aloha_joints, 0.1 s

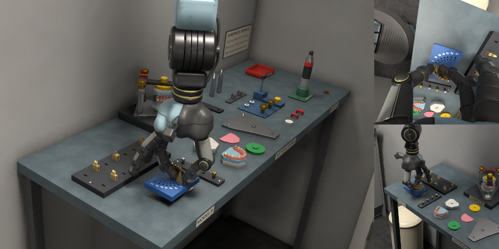R joints -34 74 3 108 68 -4 -63, 473 317 57, 0 -1 -100, 86 50 0, 9, tips 0 -18 175, 30 95 176, 0 15 177, -30 94 176. Torso joints 859. Camera -159 841 589, 68 -57 -45, -60 -79 9
[-0.601, 1.292, 0.060, 1.880, 1.187, -0.068, -1.095, 0.06, 0.000, -0.018, 0.175, 0.030, 0.095, 0.176, 0.000, 0.015, 0.177, -0.030, 0.094, 0.176, 0.859]

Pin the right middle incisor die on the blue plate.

[-0.601, 1.292, 0.061, 1.880, 1.186, -0.068, -1.095, 0.00, 0.000, -0.013, 0.173, 0.030, 0.094, 0.177, 0.000, 0.007, 0.175, -0.030, 0.094, 0.177, 0.859]
